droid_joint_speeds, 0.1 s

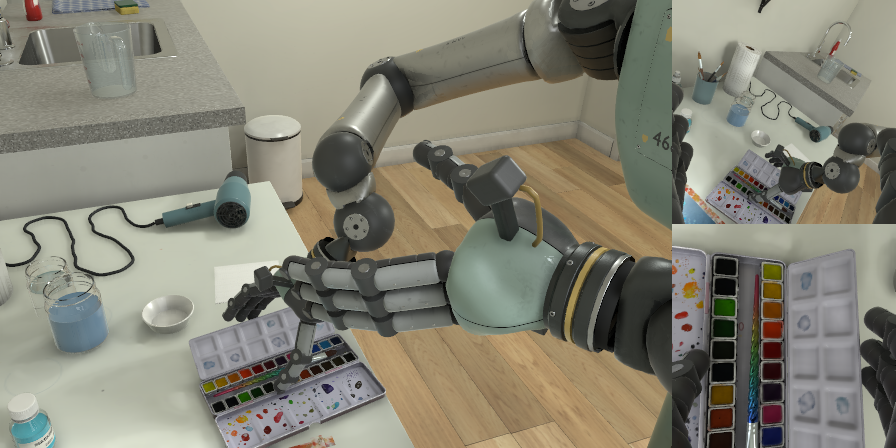R joints 49 53 -67 119 -72 -60 -151, 537 -254 51, 58 -12 -81, 22 -93 30, 106, tips 0 -63 147, 23 62 148, 0 61 148, -23 63 147. L joints 29 51 -19 138 -38 -8 -170, 494 33 400, 48 -87 -7, -80 -47 37, 126, tips 0 76 145, 23 -74 147, 0 -74 147, -23 -74 147. Torso joints 680. Camera 647 400 630, -27 -82 -51, -95 32 0

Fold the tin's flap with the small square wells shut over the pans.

[0.01, 0.20, 0.24, 0.09, 0.18, 0.64, 0.06, 0.19, 0.000, -0.030, -0.012, 0.000, 0.021, -0.005, 0.000, 0.022, -0.005, 0.000, 0.016, -0.004, -0.01, 0.00, 0.00, -0.01, 0.00, 0.01, 0.00, 0.00, 0.000, 0.000, 0.000, 0.000, 0.000, 0.000, 0.000, 0.000, 0.000, 0.000, 0.000, 0.000, 0.000]
